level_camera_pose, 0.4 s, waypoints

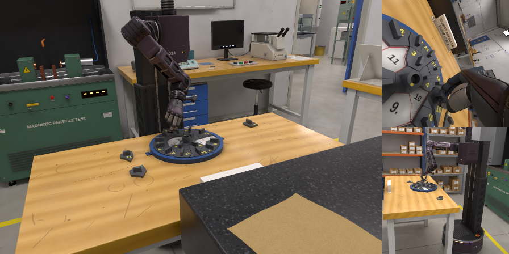R -89 413 1041, -41 90 -11, 20 -3 -98, 6, tips 13 30 104, 20 47 105, 6 49 105, -9 36 47, -19 35 43. Base. Camera 497, -1 36 93, 100 3 0
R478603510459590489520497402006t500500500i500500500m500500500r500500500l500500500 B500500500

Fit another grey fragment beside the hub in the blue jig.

R480606512457590492514498401000t502509497i499495498m499496498l500499500
